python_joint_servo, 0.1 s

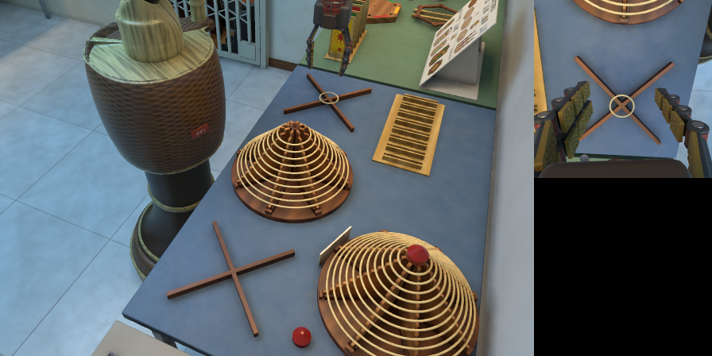R joints -49 8 35 104 -2 33 111, 345 362 198, 1 -1 -100, -87 -50 0, 81. Torso joints 290. Base. Camera 987 -455 825, -50 46 -73, 67 74 0
arm.servo_j([-0.862, 0.132, 0.614, 1.810, -0.027, 0.584, 1.934])
arm.gripper.move(0.081)
torso.move(0.290)
base.move(0.000, 0.000, 0.000)

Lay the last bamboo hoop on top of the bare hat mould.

arm.servo_j([-0.923, 0.217, 0.643, 1.753, 0.003, 0.518, 2.013])
